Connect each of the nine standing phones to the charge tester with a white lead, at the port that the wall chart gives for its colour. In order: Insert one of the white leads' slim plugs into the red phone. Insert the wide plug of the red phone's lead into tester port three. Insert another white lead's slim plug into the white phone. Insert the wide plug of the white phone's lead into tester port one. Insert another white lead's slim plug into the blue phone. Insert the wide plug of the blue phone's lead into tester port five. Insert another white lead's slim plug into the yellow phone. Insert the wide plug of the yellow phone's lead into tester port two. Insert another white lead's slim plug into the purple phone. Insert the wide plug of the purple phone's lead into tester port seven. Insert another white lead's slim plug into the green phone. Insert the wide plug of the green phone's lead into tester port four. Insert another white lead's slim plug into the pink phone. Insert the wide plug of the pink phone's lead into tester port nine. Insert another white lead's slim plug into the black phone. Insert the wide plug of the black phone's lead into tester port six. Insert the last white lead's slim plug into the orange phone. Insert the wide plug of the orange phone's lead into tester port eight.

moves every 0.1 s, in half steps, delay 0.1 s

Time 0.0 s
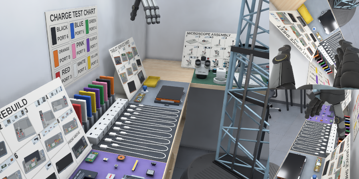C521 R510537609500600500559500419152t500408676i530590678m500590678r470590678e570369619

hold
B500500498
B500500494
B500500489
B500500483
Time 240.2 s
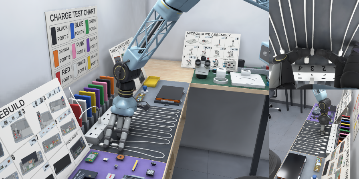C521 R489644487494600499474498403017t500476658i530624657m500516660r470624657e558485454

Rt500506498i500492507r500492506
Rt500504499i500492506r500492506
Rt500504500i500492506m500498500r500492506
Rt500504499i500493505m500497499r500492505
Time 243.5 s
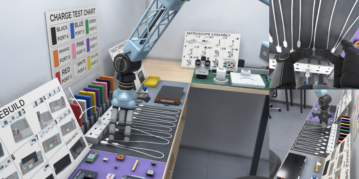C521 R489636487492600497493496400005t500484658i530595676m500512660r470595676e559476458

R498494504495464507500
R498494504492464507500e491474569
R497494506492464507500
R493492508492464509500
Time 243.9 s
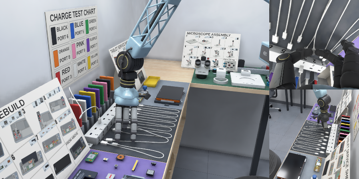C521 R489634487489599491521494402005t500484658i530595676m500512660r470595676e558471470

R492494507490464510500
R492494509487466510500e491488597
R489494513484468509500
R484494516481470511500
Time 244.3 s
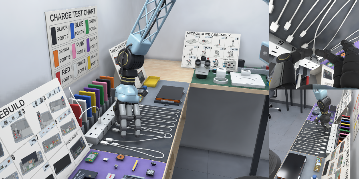C521 R487633489486597481546490412005t500484658i530595676m500512660r470595676e556468487

R480494518477474513500e491512611
R475496525474488515500e494518611
R472498527470504517500e497522605
R475498525476520514500e502516584
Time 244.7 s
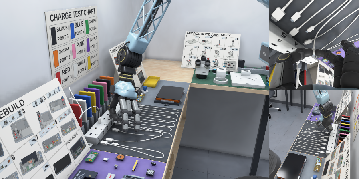C521 R483632492482592465562483424005t500484658i530595676m500512660r470595676e554469509

R479500519484530512500e506508572
R484502512489536509500e511504568
R490504510492538507500e511504565
R493502508496534505500
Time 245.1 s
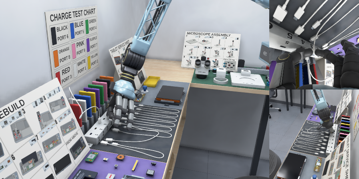C521 R477632496466584458549478415005t500484658i530595676m500512660r470595676e555472524

R496502505497530502500
R497502502498528501500e498494480
R498502504500530500500e492486433
R494500501503532501500
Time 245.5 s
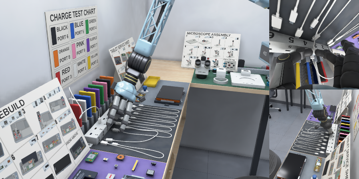C521 R476632498456583465528476407005t500484658i530595676m500512660r470595676e557471529

R495502503502536499500
R495502503502538499500
R496502500503538498500
R496500498503538498500
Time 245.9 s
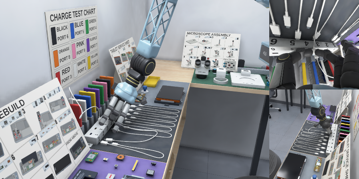C521 R475633499449583478503476403005t500484658i530595676m500512660r470595676e555469512

R495500498502538496500
R495500498503540494500
R496500498503540494500
R496500498503536494500
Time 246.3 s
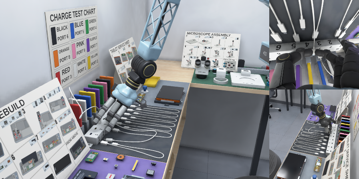C521 R474633499448585493475477406005t500484658i530595676m500512660r470595676e555468495

R497500499502524496500
R500500500
R507504496
R513510495
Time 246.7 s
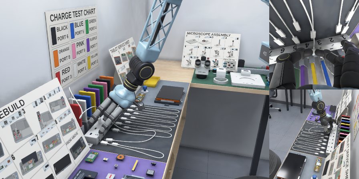C521 R474633499450587503458479412005t500484658i530595676m500512660r470595676e556469484

R516512496
R514510497
R508506498
hold
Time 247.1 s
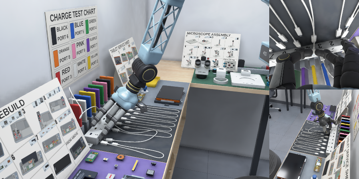C521 R477636498450587503458479412005t500484658i530595676m500512660r470595676e556470481

hold
hold
hold
R500502500
R500504500
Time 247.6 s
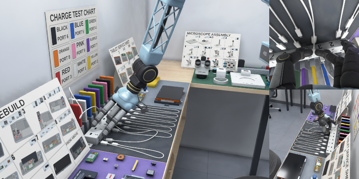C521 R477636498450587503458479412005t500484658i530595676m500512660r470595676e556470480

hold
hold
hold
Rt500504498i500499500m500494498
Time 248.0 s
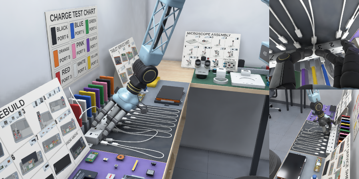C521 R477636498450587503458479412005t500484658i530595676m500512660r470595676e556471480

Rt500501499i500499500m500498499
Rt500499500i500501500m500501500
Ri500501500
Rt500498500m500502500
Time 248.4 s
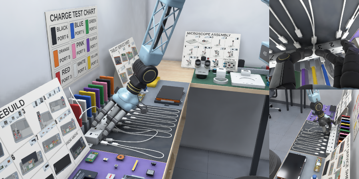C521 R477636498450587503458479412005t500484658i530595676m500512660r470595676e556471480

Rt500498500m500502500
Rt500496500i500507497m500504500r500507497
Rt500494500i500517491m500507500r500517491
Rt500494500i500517490m500508500r500522486
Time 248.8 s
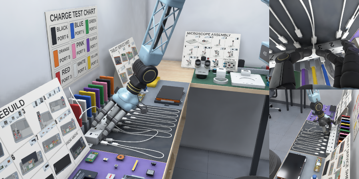C521 R477636498450587503458479412011t500481658i530599675m500515660r470598675e556471480

Ri500515490r500519487
Ri500512491
Ri500511491r500509493
hold
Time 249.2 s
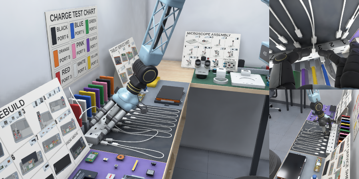C521 R477636498450587503458479412022t500477658i530618662m500522660r470620661e555471480

Ri500505496
Rr500502498
R504492500
R512482500
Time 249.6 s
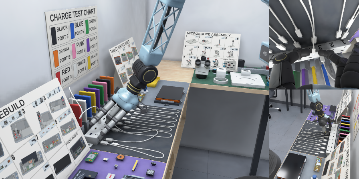C521 R477636498450587503458479412023t500476658i530625657m500522660r470624658e556471480

R518468499r500502498
R521464500r500503497
R513474499
hold
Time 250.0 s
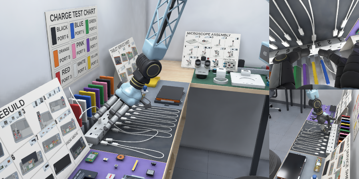C521 R481630498450587503458479412023t500476658i530625657m500522660r470622659e559465480

hold
hold
hold
Rt500492508m500508508
Rt500474518m500529518
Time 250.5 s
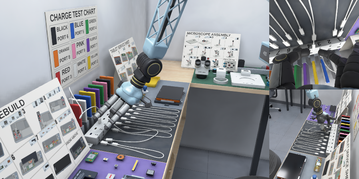C521 R481630498450587503458479412023t500476658i530625657m500522660r470622659e559464480

Rt500448520m500546519
Rt500445512m500553510
Rt500454501m500537502
Rm500525497
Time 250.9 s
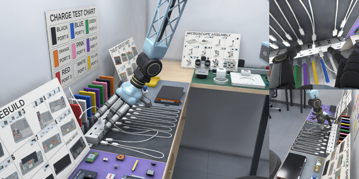C521 R481630498450587503458479412108t500434680i530625657m500565681r470622659e559464480

Rt500487497m500512498
hold
Rt500500499m500498500r500502498
R501498502t500505500m500493500
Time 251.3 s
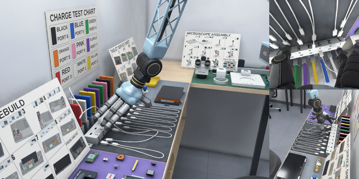C521 R481630498450587503458479412152t500408676i530625657m500590678r470622659e559464480

R501498502498498501500t500508500m500490500
R504500502498498504500t500510500m500490500r500503497
Rt500511500m500490500
R503500501498500501500t500509500m500489500
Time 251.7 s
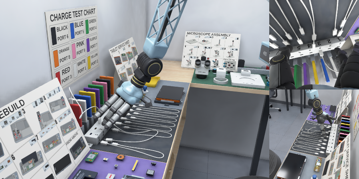C521 R481629498449586502459478411141t500416677i530625657m500580678r470621660e559464481

R501498502498498501500t500507499m500489499
R502498503497498502500t500506499m500489499
R503500501t500506499m500489500
R503500501498500501500t500507499m500489500
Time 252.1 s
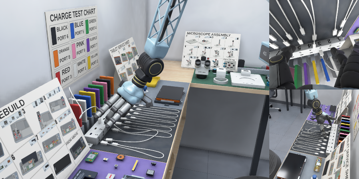C521 R481629498448586500460476411118t500426676i530625657m500566678r470621661e559463483

R501500502497498502500t500508500m500489501
R501498502t500509500m500489500
R502500503498498504500t500509500m500488500
R503500501t500510500m500488500
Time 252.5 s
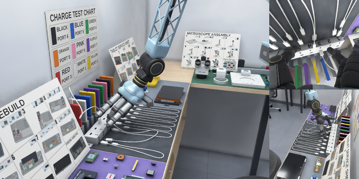C521 R482629499447585498461474412097t500433676i530625657m500554678r470621661e559463485

R504500502498500501500t500509500m500488500
R502498503498500501500t500510500m500488500
R502498503497498502500t500509500m500488500
Rt500509500m500488500
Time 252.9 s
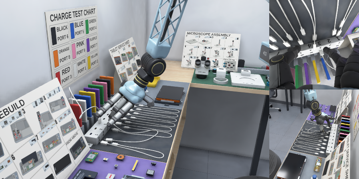C521 R482629499446584497462472412073t500444676i530625657m500540678r470621661e559463486

R502500503t500510500m500488500
R503500501497500504500t500511500m500488500
R503500501498498504500t500512500m500494500
R501500502497498502500t500512500m500495500
